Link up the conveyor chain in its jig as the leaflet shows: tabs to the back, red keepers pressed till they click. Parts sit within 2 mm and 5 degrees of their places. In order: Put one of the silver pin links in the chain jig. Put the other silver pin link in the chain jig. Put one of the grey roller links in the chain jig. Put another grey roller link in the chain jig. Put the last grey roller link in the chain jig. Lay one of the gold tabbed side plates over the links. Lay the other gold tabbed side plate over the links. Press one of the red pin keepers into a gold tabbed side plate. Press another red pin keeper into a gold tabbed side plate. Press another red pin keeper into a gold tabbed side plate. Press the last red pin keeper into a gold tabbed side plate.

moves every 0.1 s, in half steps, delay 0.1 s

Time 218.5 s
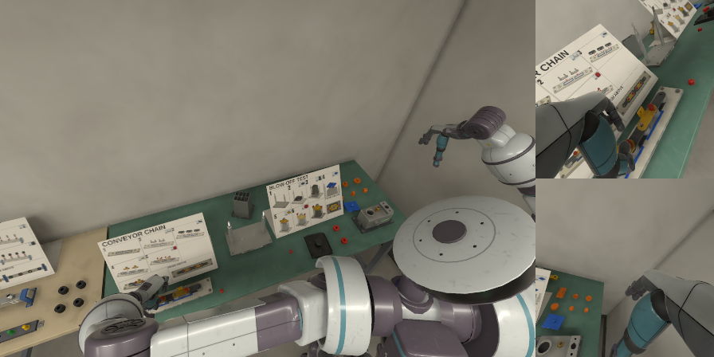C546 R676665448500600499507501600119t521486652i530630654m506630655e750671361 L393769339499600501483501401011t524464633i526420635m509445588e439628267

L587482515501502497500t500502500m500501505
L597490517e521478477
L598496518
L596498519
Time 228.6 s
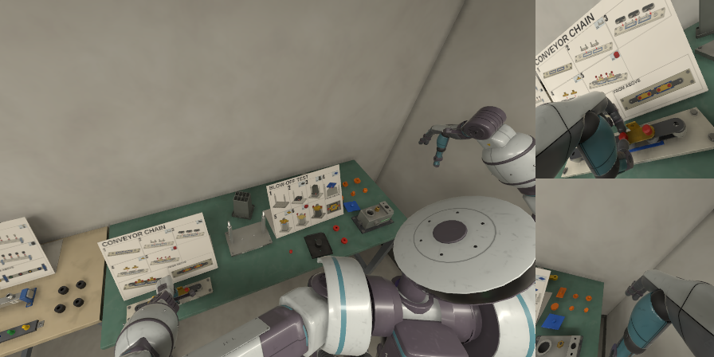C546 R676665448500600499507501600119t521486652i530630654m506630655e750671361 L401777341499600501557501418005t524461632i528427634m509444578e444640247

Lt500504501
Lt501504501
L499500498i500500499
L499492498i500501500
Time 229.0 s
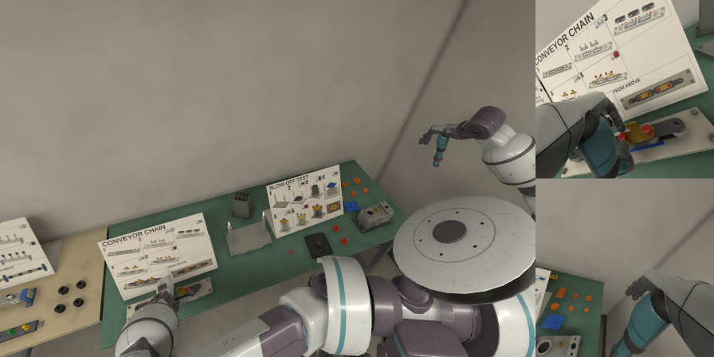C546 R676665448500600499507501600119t521486652i530630654m506630655e750671361 L401777341499600501557501418010t524463631i527422635m509444578e444640247

L500482500
L500472500t500499500i500499500m500501505
L504464503t499498500i499498500m500502509
L518458508500508500500t499498501i499497501m500502509
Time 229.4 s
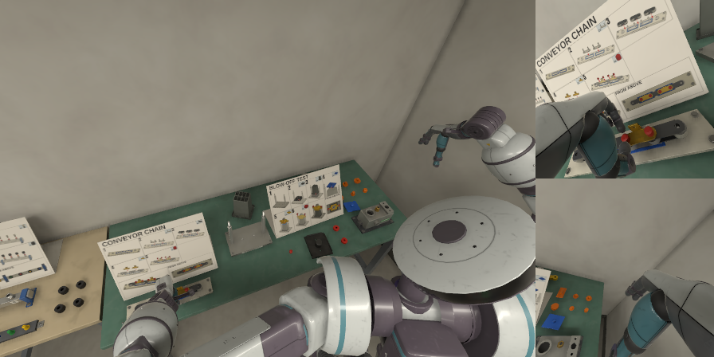C546 R676665448500600499507501600119t521486652i530630654m506630655e750671361 L401774341499600501557501418011t525465632i527423634m509445579e444636248

L539452520500518500500t500501501i499496501m500500508
L563452534500528500500t500501501m499499506
L582456548498536501500
L594464557498540501500
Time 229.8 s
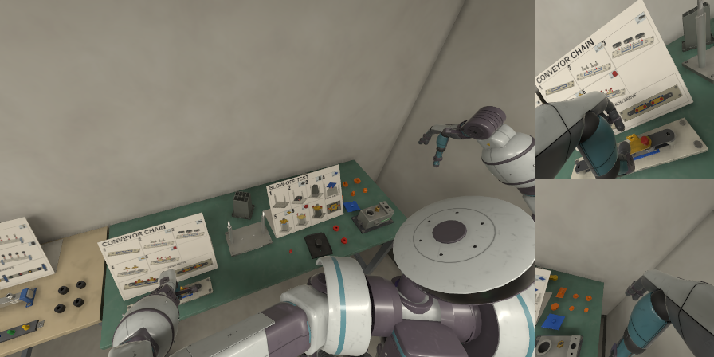C546 R676665448500600499507501600119t521486652i530630654m506630655e750671361 L408765345499600501548501412012t524465633i526419635m509446590e447626251

L598472560498540501500m500500501
L598478560500540500500
L599482561499540498500
L599486561499540498500m500500501
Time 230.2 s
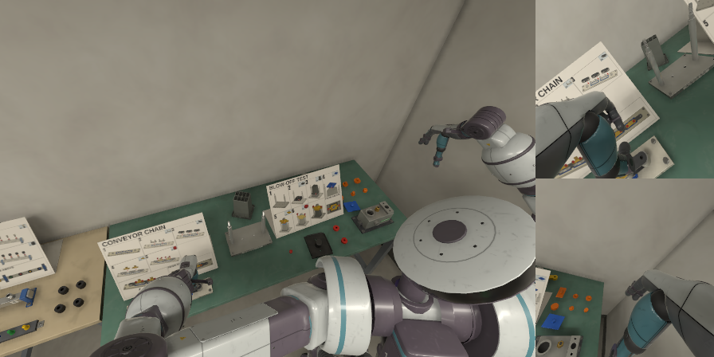C546 R676665448500600499507501600119t521486652i530630654m506630655e750671361 L430758358497600500519501402013t524465634i526418635m508446592e447617262

L599492561497540499500
L599494561499540498500
L601496560499540498500
L601498558499540498500
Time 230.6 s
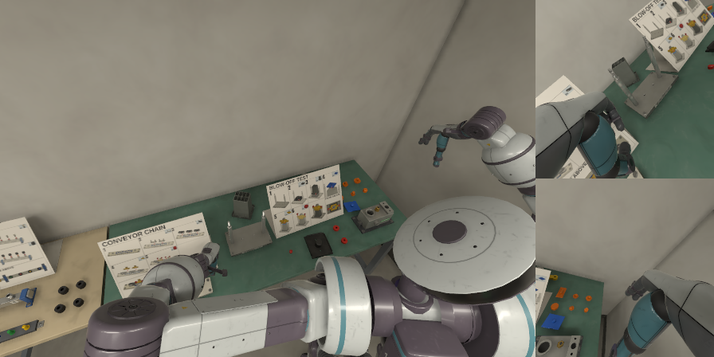C546 R676665448500600499507501600119t521486652i530630654m506630655e750671361 L450756370497600499491499400013t524465634i526418635m508446593e444613277

L601502558499540498500
L600504556499540498500
L601506553499540498500
L599508550499540498500
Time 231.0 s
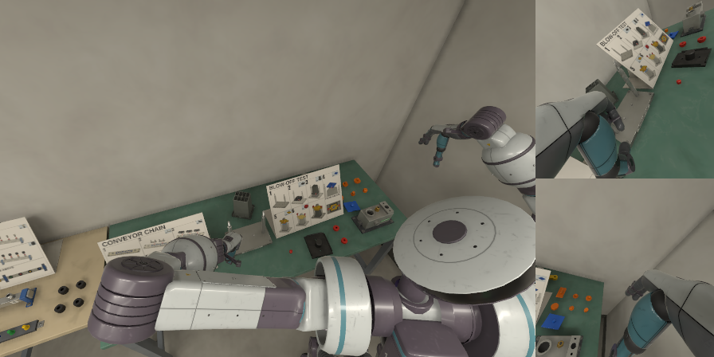C546 R676665448500600499507501600119t521486652i530630654m506630655e750671361 L470757382497600499463497407013t524465634i526418635m508446593e441611297

L601512549501540497500
L599514545501538497500
L596516540501538497500
L593518535501536497500
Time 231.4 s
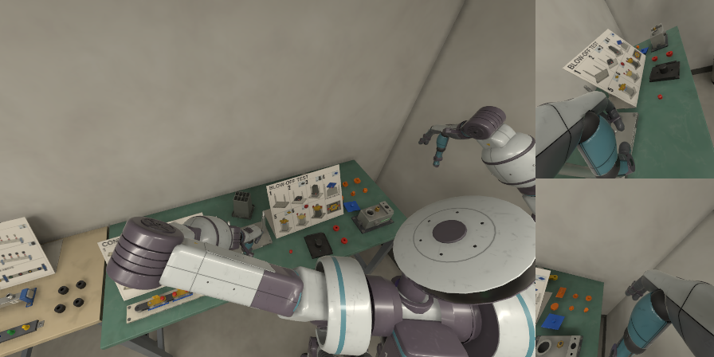C546 R676665448501600499507501600119t521486652i530630654m506630655e750671361 L491759392497600499439497421013t524465634i526418635m508446593e441613319

L591520531501536497500
L591522527501536497500
L591526522501536497500
L590530518501536497500
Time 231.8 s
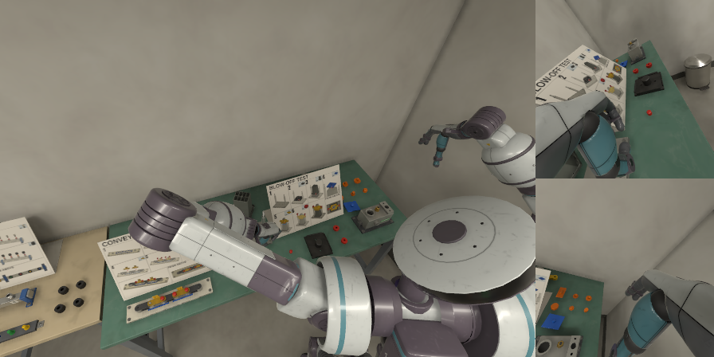C546 R676665448501600499507501600119t521486652i530630654m506630655e750671361 L510764398497600499421497439013t524465634i526418635m508446593e444617340

L588536513501534497500
L582540507501532497500
L567546501503526496500
L548544496503520496500
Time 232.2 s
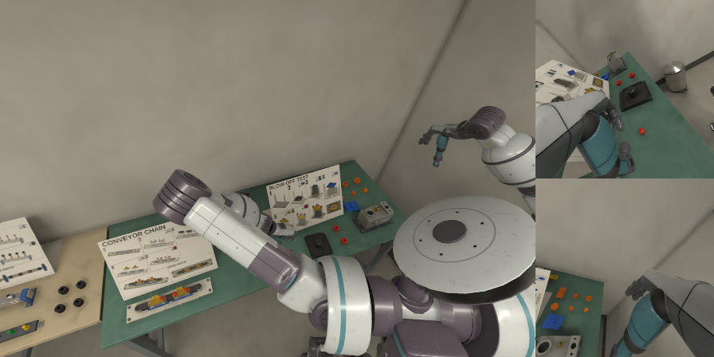C546 R676665448500600499507501600119t521486652i530630654m506630655e750671361 L527771400498600499409498459013t524465634i526418635m508446593e448626359

L525536495
L510522497502504499500
L502512499
hold
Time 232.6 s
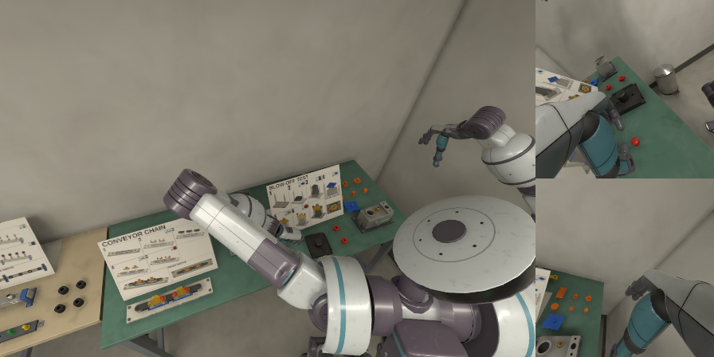C546 R676665448500600499507501600119t521486652i530630654m506630655e750671361 L533778399499600500406499466013t524465634i526418635m508446593e448632363

hold
hold
hold
L502516495
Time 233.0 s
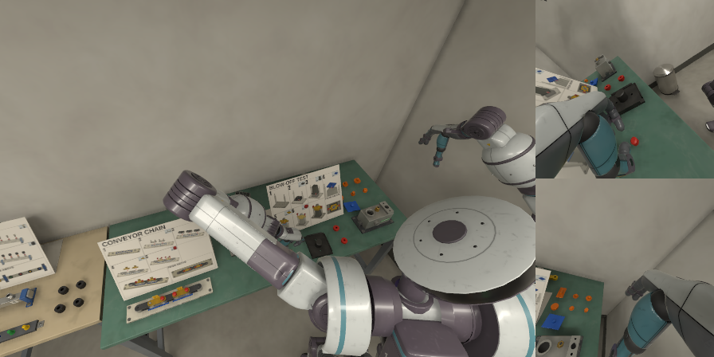C546 R676665448500600499507501600119t521486652i530630654m506630655e750671361 L533778399499600500406499466013t524465634i526418635m508446593e447633363

L505532488
L503540489
L500536496
L500526500500502500500
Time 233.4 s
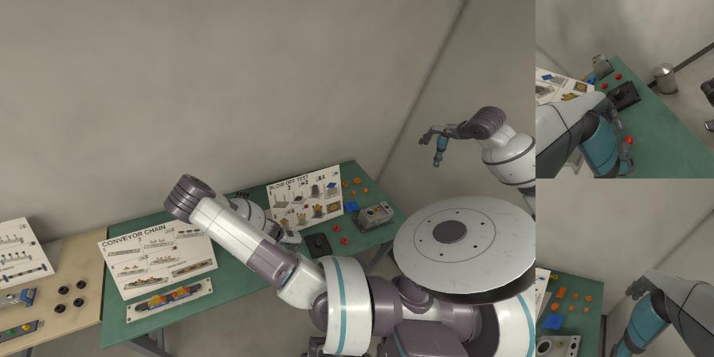C546 R676665448500600499507501600119t521486652i530630654m506630655e750671361 L533783397499600500406499466013t524465634i526418635m508446593e446638364

L500516500
L501506502
hold
hold
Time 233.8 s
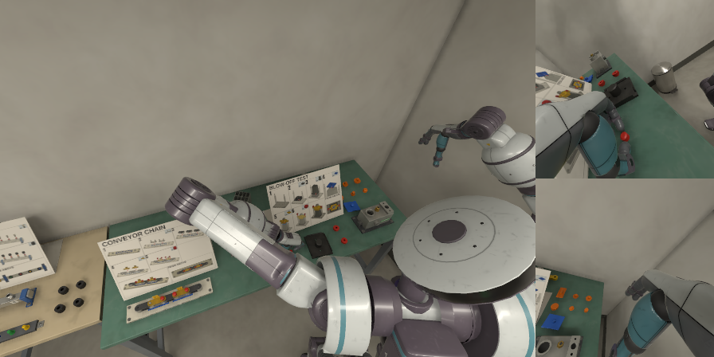C546 R676665448500600499507501600119t521486652i530630654m506630655e750671361 L533787397499600500406499467013t524465634i526418635m508446593e445642365

Lt500499500i500502500
Lt500495500i500505500
hold
Li501505500
Li501505500
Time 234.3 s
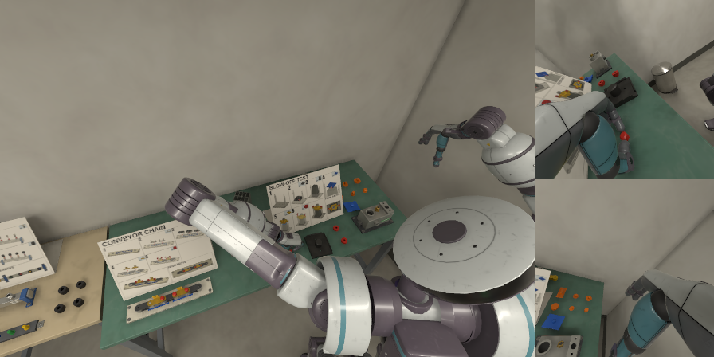C546 R676665448500600499507501600119t521486652i530630654m506630655e750671361 L533787397499600500406499467007t524461634i526423635m508446593e445642365

Li501505500
Lt500498499i500505500
Lt500500499i500500499
Lt500498498i500501499m500500498
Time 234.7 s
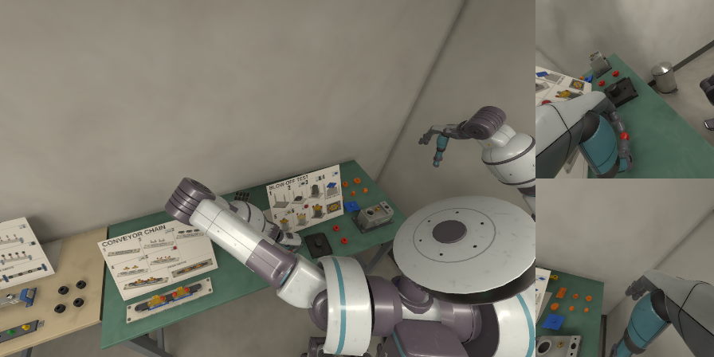C546 R676665448500600499507501600119t521486652i530630654m506630655e750671361 L533787397499600500406499466004t524460634i527427635m508446593e445642365

Lt501496498i501503498m500501496
hold
Lt501495498i501505498m500500496
Lt500495499m500500496
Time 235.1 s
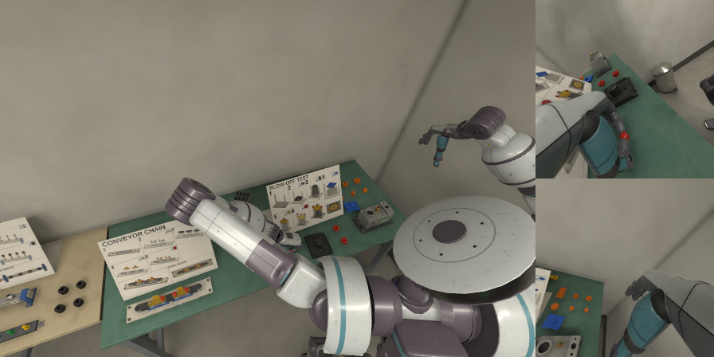C546 R676665448500600499507501600119t521486652i530630654m506630655e750671361 L533787397499600500406499467002t525459632i527427635m508447590e445642365

Lm501500496
Lm501500496
Lm500500496
L499492498t501495498i501505498m500500496
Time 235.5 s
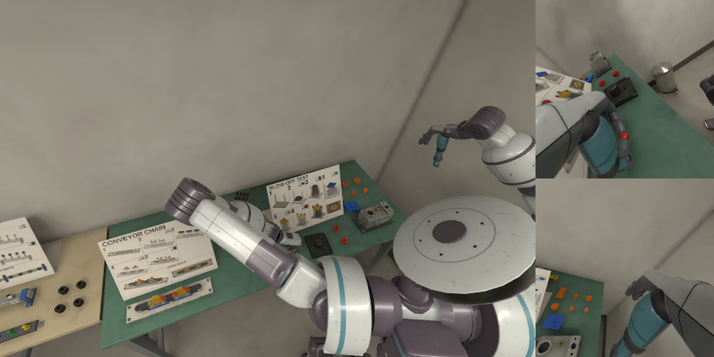C546 R676665448500600499507501600119t521486652i530630654m506630655e750671361 L533787397499600500406499467002t524459633i527428635m509446584e445642365

L497480499
L491462500500498500500m500499497
L479444500500494500500
L462434498498490501500
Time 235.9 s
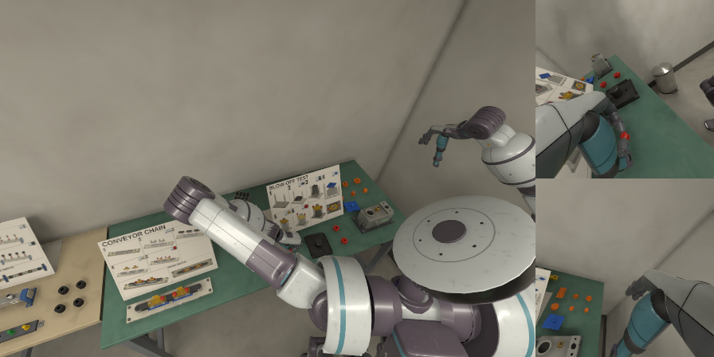C546 R676665448500600499507501600119t521486652i530630654m506630655e750671361 L532782397499600500406499466002t524458633i528428635m509446580e445635361

L444434495498486501500i500505498m500499498
L429440492498482501500
L419450486498478501500
L411458484497476502500
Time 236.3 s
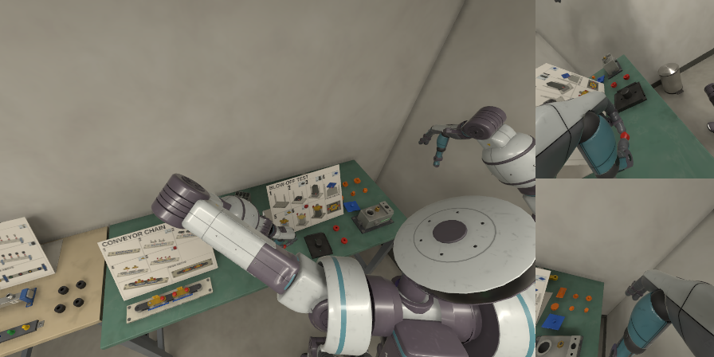C546 R676665448500600499507501600119t521486652i530630654m506630655e750671361 L520769396499600500410499456002t524459633i527428635m509445578e444621345

L403464479497472504500
L397468476497468504500
L393472469498466504500
L391476465497466504500
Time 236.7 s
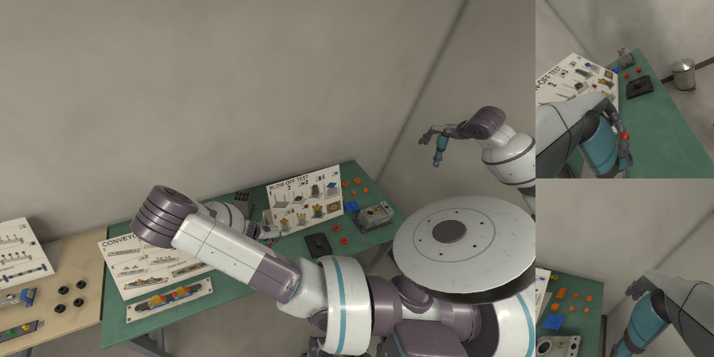C546 R676665448500600499507501600119t521486652i530630654m506630655e750671361 L501762392499600499421498438002t524459633i527428635m509444578e443612326

L391480461497466504500
L391484458497464504500
L392488455499464503500
L392490455500464504500
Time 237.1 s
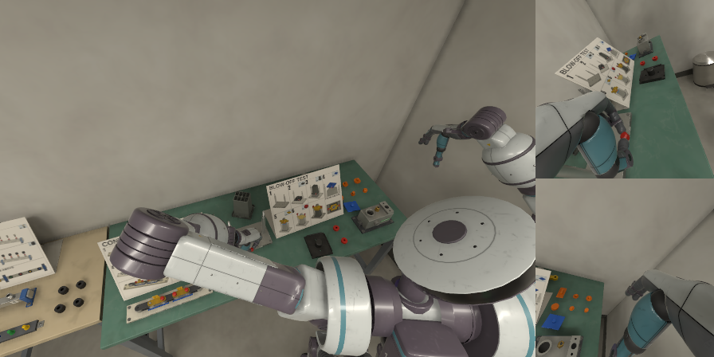C546 R676665448500600499507501600119t521486652i530630654m506630655e750671361 L481758385498600498436497423002t524459633i527428635m509444578e443608311

L391492454500464504500
L395494452499464503500
L395496449499464503500
L395498449499464503500
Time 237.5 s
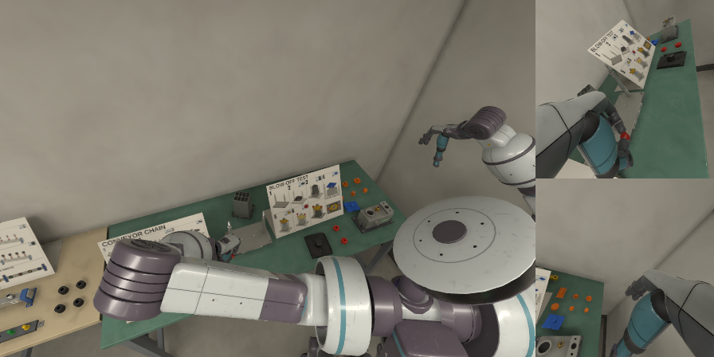C546 R676665448500600499507501600119t521486652i530630654m506630655e750671361 L460756375498600498457497410002t524459633i527428635m509444578e445606294

L395500449499464503500
L397500448499464503500
L397502448499464503500
L399506447501464502500
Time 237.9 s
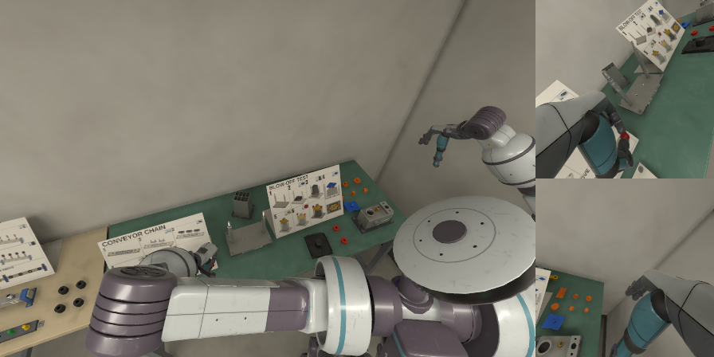C546 R676665448500600499507501600119t521486652i530630654m506630655e750671361 L436756363498600497484497401002t524459633i527428635m509444578e447607279

L398508445501464502500
L398510445501462502500
L398512445501462502500
L399514447501464502500
